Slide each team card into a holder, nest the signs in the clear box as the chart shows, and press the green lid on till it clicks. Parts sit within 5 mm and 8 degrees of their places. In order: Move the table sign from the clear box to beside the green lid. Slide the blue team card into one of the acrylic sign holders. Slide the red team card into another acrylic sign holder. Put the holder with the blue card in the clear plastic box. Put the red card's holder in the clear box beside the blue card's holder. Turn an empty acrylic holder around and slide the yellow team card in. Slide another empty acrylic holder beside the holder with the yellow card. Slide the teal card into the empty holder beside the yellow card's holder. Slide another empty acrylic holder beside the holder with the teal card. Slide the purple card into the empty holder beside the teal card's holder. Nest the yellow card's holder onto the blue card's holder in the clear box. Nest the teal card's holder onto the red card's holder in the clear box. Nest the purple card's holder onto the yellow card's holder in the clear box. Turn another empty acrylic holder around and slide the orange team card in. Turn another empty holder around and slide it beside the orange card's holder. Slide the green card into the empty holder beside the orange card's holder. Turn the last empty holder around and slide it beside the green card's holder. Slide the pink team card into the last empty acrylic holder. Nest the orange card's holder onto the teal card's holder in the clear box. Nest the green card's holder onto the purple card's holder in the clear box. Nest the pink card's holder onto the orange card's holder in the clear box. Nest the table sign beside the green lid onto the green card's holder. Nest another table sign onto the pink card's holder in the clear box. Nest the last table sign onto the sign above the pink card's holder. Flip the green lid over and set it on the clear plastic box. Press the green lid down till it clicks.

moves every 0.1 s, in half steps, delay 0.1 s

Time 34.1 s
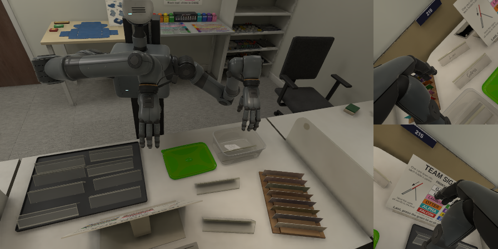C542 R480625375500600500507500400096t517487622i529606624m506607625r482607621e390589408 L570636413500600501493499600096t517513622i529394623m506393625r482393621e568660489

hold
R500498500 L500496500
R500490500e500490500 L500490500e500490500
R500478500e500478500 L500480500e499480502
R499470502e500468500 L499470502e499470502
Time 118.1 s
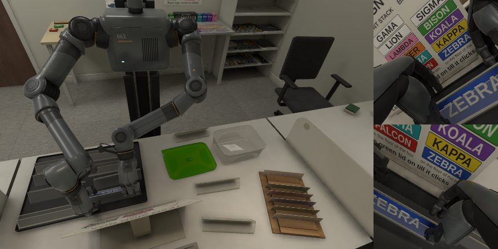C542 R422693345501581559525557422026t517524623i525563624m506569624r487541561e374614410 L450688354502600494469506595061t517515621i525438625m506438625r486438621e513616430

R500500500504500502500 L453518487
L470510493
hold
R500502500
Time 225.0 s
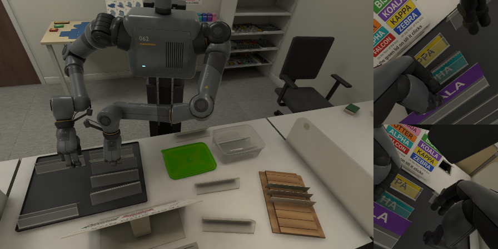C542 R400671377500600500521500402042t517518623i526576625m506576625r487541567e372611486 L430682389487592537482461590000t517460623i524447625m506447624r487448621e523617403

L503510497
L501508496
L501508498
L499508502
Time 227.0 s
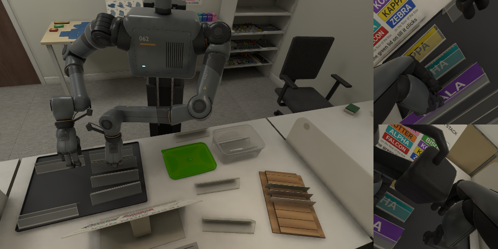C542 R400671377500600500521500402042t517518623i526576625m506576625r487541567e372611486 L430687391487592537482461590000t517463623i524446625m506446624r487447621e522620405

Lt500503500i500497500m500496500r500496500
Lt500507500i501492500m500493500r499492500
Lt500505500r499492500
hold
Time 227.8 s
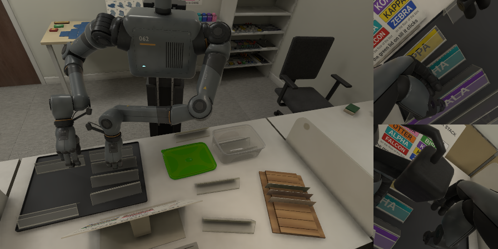C542 R400667377500600500521500402042t517518623i526576625m506576625r487541567e370609487 L430684390487592537482461590015t517469623i525437624m506438624r486437621e523618404

R498478501 L532438480494502498500
L556444476489502495500
L583462466483502493500
L598474458481502493500
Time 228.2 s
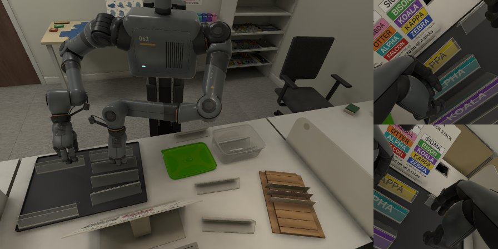C542 R399664377500600500521500402042t517518623i526576625m506576625r487541567e370608487 L442673384490595530482469593015t517469623i525437624m506438624r486437621e534615399

L604480457481504493500e590476487
L602480459481504493500e589470491
L601478461481502493500e587470498
L601478461481502493500e586468504
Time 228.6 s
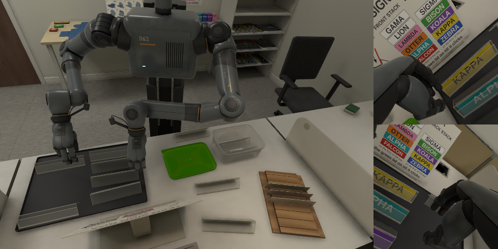C542 R399664377500600500521500402042t517518623i526576625m506576625r487541567e370608487 L464668374494599516483484597015t517469623i525437624m506438624r486437621e554609398

L600480460479502492500e584466510
L595480461481502493500e576466516
L583482466485502494500e566468517
L556488478489502495500
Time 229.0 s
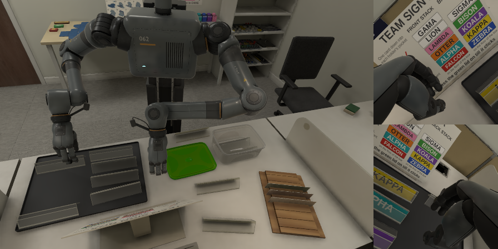C542 R399664377500600500521500402042t517518623i526576625m506576625r487541567e370608487 L484664365499600502484498599015t517469623i525437624m506438624r486437621e571602401

L523496490
hold
R498500499
hold
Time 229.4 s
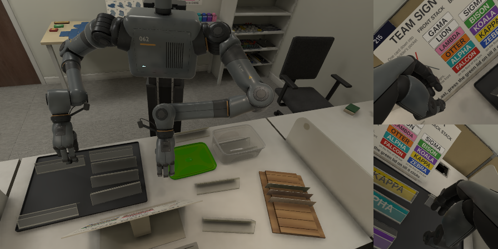C542 R399664377500600500521500402042t517518623i526576625m506576625r487541567e369608487 L487664364500600500484500599015t517469623i525437624m506438624r486437621e573601402

hold
B500500501
B499500509
B497500522
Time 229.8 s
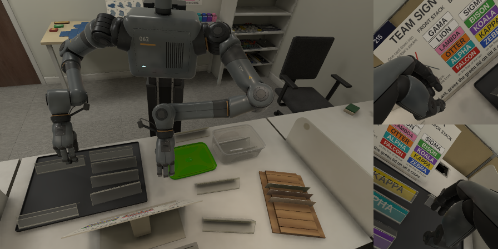C542 R400664377500600500522500402042t517518623i526576625m506576625r487541567e369608486 L488664364500600500484500599015t517469623i525437624m506438624r486437621e574601402

L502500501 B494500539
R504498501 B492500553
L505498504 B491499563
R504498500 B490499569
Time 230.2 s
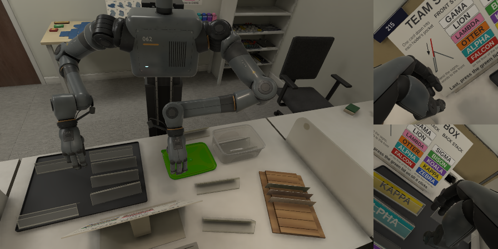C542 R415664369500600500535500406042t517518623i526576625m506576625r487541567e369608473 L504664370500600500470500595015t517469623i525437624m506438624r486437621e583601420

B489499573
B489499573
B489499571
B490499564
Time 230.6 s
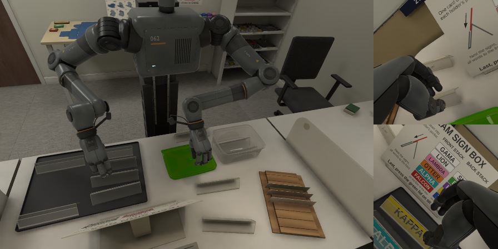C542 R439664362500600500555500416042t517518623i526576625m506576625r487541567e372609453 L526664382500600500450500586015t517469623i525437624m506438624r486437621e593601448

L500500500 B492500555
B494500542
B495500529
R496502499 B497500515
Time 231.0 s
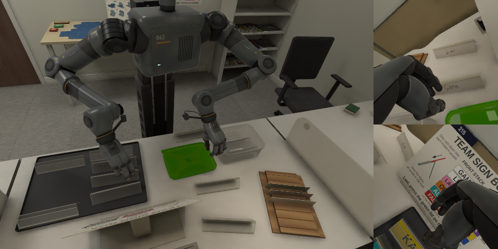C542 R455664361500600500566500424042t517518623i526576625m506576625r487541567e375609442 L538664392500600500439500579015t517469623i525437624m506438624r486437621e595601466

L496500499 B500500508
R497500500 B501500514
L501500499 B500500530
B500500546
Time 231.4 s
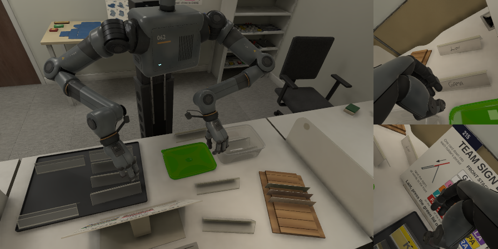C542 R460664359500600501569500428042t517518623i526576625m506576625r487541567e377608437 L542664394500600500435500576015t517469623i525437624m506438624r486437621e596601472

R504498502 B500500558
R504498502 L503500503 B500500565
R503500500 B500500571
B500500574
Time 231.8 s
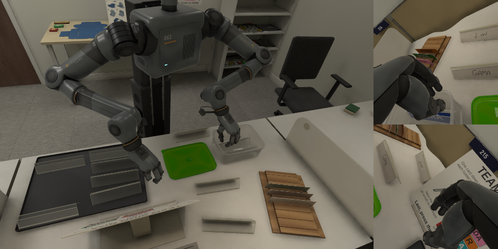C542 R485664359500600500581500442042t517518623i526576625m506576625r487541567e389608419 L559664408500600500422500562015t517469623i525437624m506438624r486437621e597601494

L500500500 B500500575
L501500502 B500500571
B500500564
B500500555
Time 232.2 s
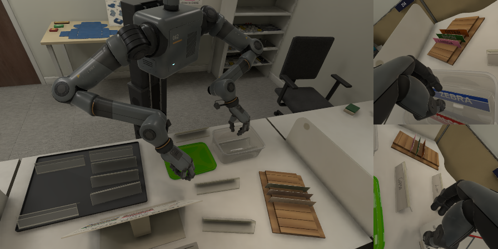C542 R512664363500600500592500460042t517518623i526576625m506576625r487541567e405609402 L574664427500600500410500544015t517469623i525437624m506438624r486437621e592601519

B500500543
R497500499 B500500529
L498500499 B500500514
R496500499 L497500497 B495500503
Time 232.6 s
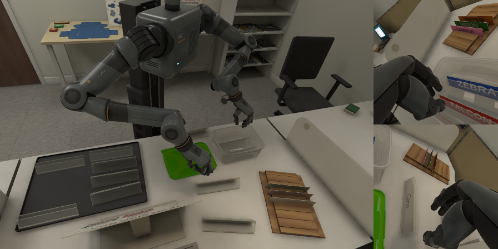C542 R524664367500600500595500470042t517518623i526576625m506576625r487541567e414608395 L579664437500600500407500536015t517469623i525437624m506438624r486437621e589601530

B483500499
B468500499
B455500500
B447500500
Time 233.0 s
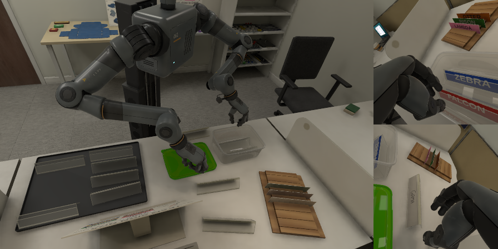C542 R513664372499600501595501469042t517518623i526576625m506576625r487541567e403608401 L568664442500600500407500536015t517469623i525437624m506438624r486437621e578601535

B446500500
B452500500
B464500501
B479500501
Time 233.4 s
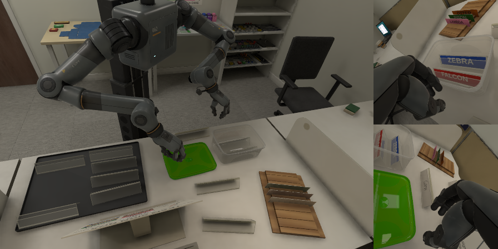C542 R493663382500600500595500469042t517518623i526576625m506576625r487541567e384608411 L549663452501600500407501536015t517469623i525437624m506438624r486437621e560601545

B493500499
B500500491
B501500481
B500500469
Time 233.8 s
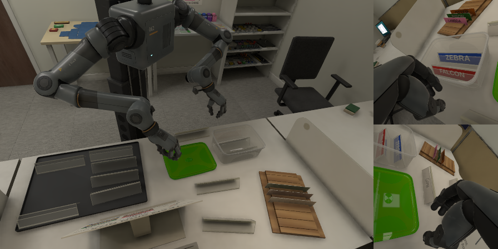C542 R491664382500600500595500467042t517518623i526576625m506576625r487541567e381608413 L547664450500600500407500538015t517469623i525437624m506438624r486437621e559601543

R494498500 L496496499 B500500458
B500500449
R497500499500502500500 L499500498 B500500442
B500500436
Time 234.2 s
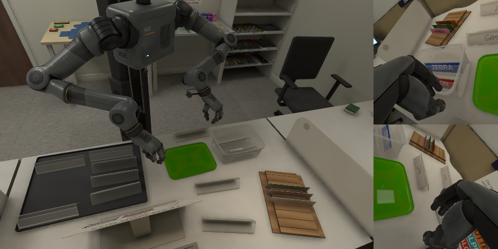C542 R472664377500600500589500454042t517518623i526576625m506576625r487541567e369608424 L538663436500600500414500551015t517469623i525437624m506438624r486437621e564601527

B500500429
B500500425
L496498500 B500500422
B500500419
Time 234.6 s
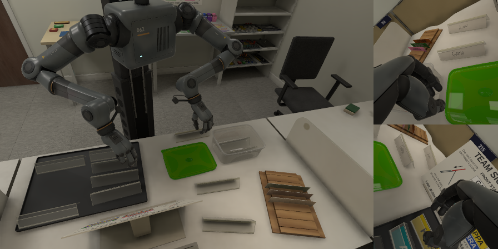C542 R443664375500600500576500435042t517518623i526576625m506576625r487541567e353608443 L521664418500600500427500568015t517469623i525437624m506438624r486437621e566601501

R500500500 L500500500 B500500418
B500500419
L500500500 B500500422
B500500427
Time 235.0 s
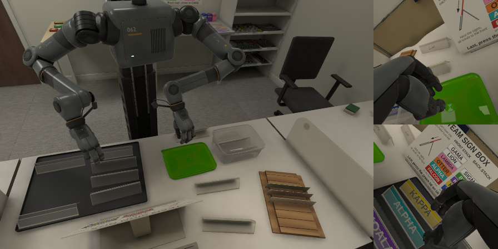C542 R413664379500600500558500419042t517518623i526576625m506576625r487541567e342608467 L499664403500600500445500584015t517469623i525437624m506438624r486437621e562601472

B500500432
B500500438
L502500501 B500500446
B500500455
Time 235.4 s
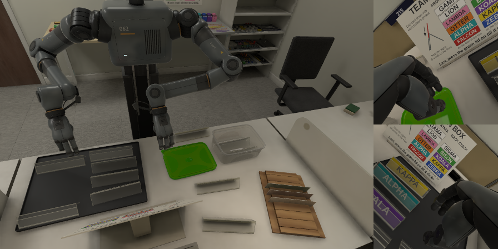C542 R390664388500600500542500409042t517518623i526576625m506576625r487541567e337608488 L479664395500600500462500593015t517469623i525437624m506438624r486437621e554601451

R503500499 L502500501 B500500465
B500500474
B500500485
R503500499 L504500500
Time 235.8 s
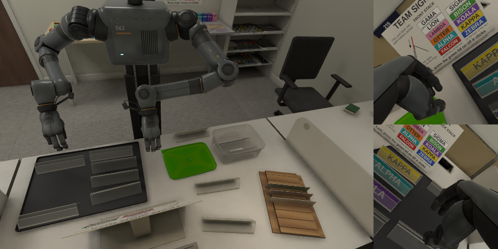C542 R381664393500600500534500406042t517518623i526576625m506576625r487541567e336608497 L470664393500600500470500595015t517469623i525437624m506438624r486437621e550601443

hold
L502500501
hold
R499500502500498500500
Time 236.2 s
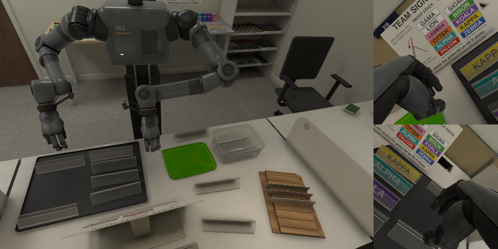C542 R381664393500600500534500406042t517518623i526576625m506576625r487541567e336609497 L471664393500600500470500595015t517469623i525437624m506438624r486437621e550601443

hold
hold
R521506476504500500500
R544516449508500497500
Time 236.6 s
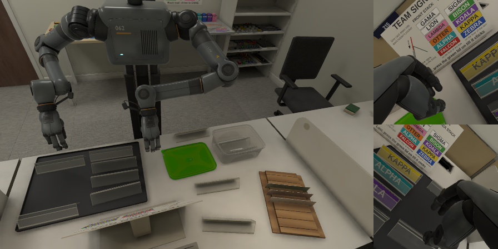C542 R383664392500600501535501406042t517518623i526576625m506576625r487541567e336610494 L470663393500600500470500595015t517469623i525437624m506438624r486437621e550601443

R559522430511502496500
R566524424513502495500
R568522423513502495500
R567520425513502495500
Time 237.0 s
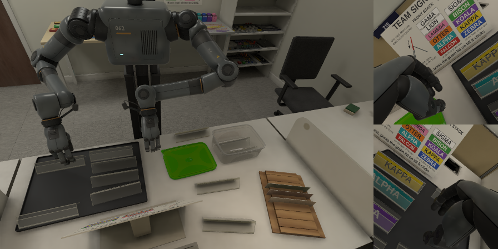C542 R396670376504599511534509406042t517518623i526576625m506576625r487541567e341619471 L470664393500600500470500595015t517469623i525437624m506438624r486437621e550601443

R567520425511502496500
R567522425511502496500
R567524425511500494500
R564524427511500494500
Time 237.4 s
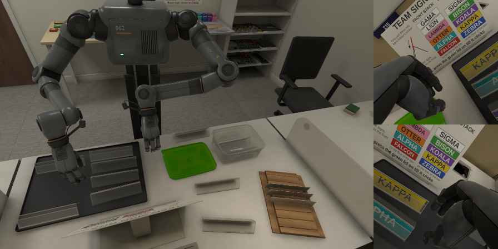C542 R411675360507598520533517407042t517518623i526576625m506576625r487541567e353625450 L470664393500600500470500595015t517469623i525437624m506438624r486437621e550601443

R552530440508502497500
R538536458505502498500
R519524480
R504508495
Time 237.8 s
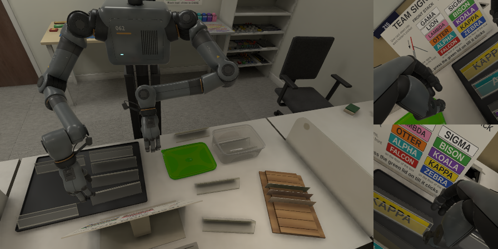C542 R419681350509596526533522408042t517518623i526576625m506576625r487541567e363626438 L471664393500600500470500595015t517469623i525437624m506438624r486437621e550601443

hold
hold
R502516494506500501500 L491510475t500503500i500497500m500496500r500497500
R506532492514500502500 L484522447498498499500t500509500i501491500m500491500r499492500
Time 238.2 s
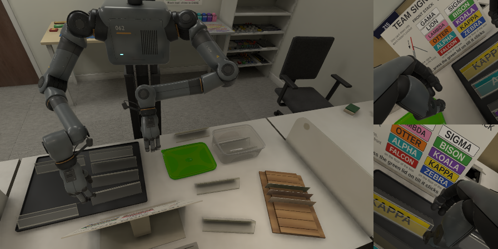C542 R419682350509596527533522408042t517518623i526576625m506576625r487541567e364626438 L470664391500600500470500595016t517469623i525437624m506437624r486436621e549602442

R509542493513500501500 L476530429496498498500t500512500i501489500m500488500r499490500
R511544496506500501500 L471532420496498500500r499492500e448510469
R508542501 L469532419494498499500e444508469
R509534504 L471534422494498499500e440510472
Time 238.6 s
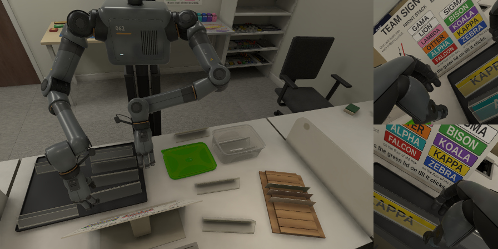C542 R421691349509594533533529410042t517518623i526576625m506576625r487541567e369627435 L464672375501600497468503595039t517481623i526426624m506425624r485426621e538604436

R505522504 L474540424494498499500e436514477
L477548431e436516481
L484554452
L491552475497498501500
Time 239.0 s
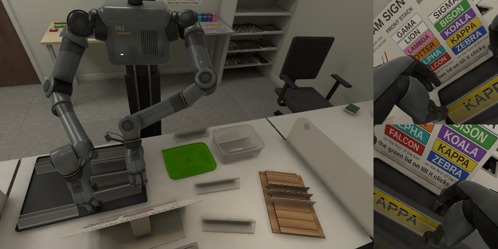C542 R422694349509594533533528410042t517518623i526576625m506576625r487541567e370627435 L459682360502600495467505594039t517481623i526426624m506425624r485425621e525607432

L497534492
L500512500498500499500
hold
hold
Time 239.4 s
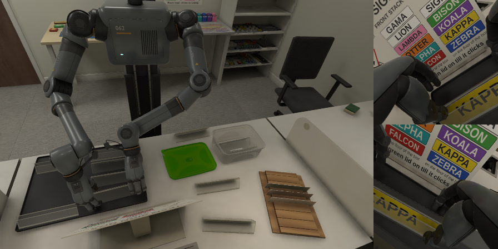C542 R422694350509594533533528410042t517518623i526576625m506576625r487541567e370627435 L459686359502600495467506594039t517481623i526426624m506425624r485425621e522609433

Lt500507500i500502500m500503501r500504500
Lt502509501r500502501
Lt504509501i500502501r500502501
Lt503507501i500502501m500503501r500503500
Lt501507501i500502501r500504500
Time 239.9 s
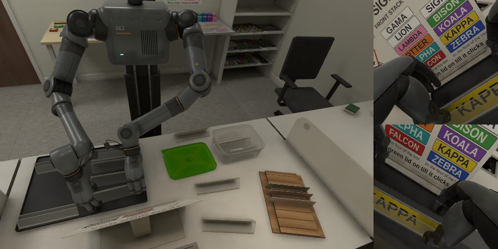C542 R422694350509594533533528410042t517518623i526576625m506576625r487541567e370627435 L459686359502600494467506594046t519491624i526428625m506428625r485428622e522609433

Lt500507500i500502500m500503500r500504500
Lt499507500i500503500m500504500r500504500
Lt499508499i500503500r500504500
Lt499507499i500503500m500504500r500504499
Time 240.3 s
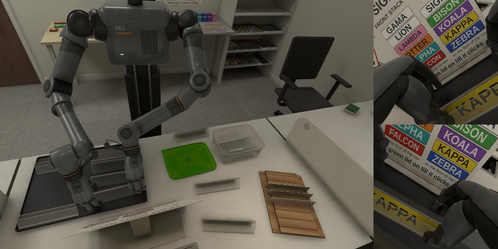C542 R422694349509594533533528410042t517518623i526576625m506576625r487541567e370627435 L459686359502600494467506594052t519500625i526431625m506432626r486433622e522609433

Lt499508498i500504499m500504499r500504499
Lt499507499i500504500m500504499
Lt499505499i500503500m500503499r500502500
Rt500502501i500496500m500497500 Lt499505499i500503500
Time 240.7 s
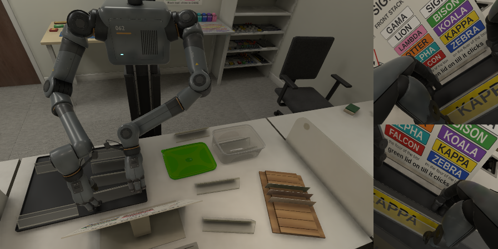C542 R422694350509594533533528410042t517518623i526576625m506576625r487541567e370627435 L459686359502600494467506594057t518509623i525435625m506437625r486437621e522609433

Rt500505501i499494500m500495500 Lt499505498i500503499m500501500
Rt500505500i499494500m500494500
Rt500506500i499494500m500494500 Lt500503499
Rt500506500i499493500m500494500 Lt500501500
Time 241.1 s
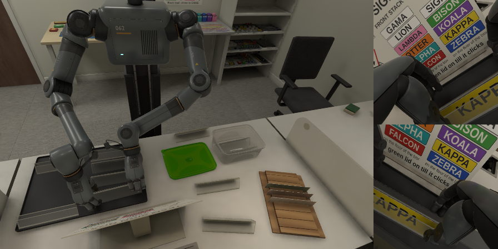C542 R422694350509594533533528410032t517522624i526570625m506571625r487541567e370627435 L459686359502600494467506594060t517514621i525438624m506438625r486438621e522609433

Rt500500499i499493500m500500499
Rt500500499i499493499
Rt500504499i500498499m500498499
Rt501510499i500497499m500496500r500500499
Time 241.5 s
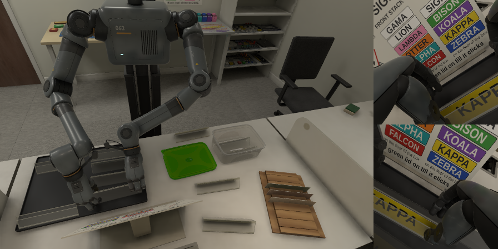C542 R422694349509594533533528410029t516521624i525563625m506570624r487541567e370627435 L459686359502600494467506594060t517515621i525439624m506438625r486438621e522609433

Rt501512498m500495499r500500497
R500500500502500501500t501510498i500497499
R502502496507500503500r500500497
R502502494515500506500r500500497
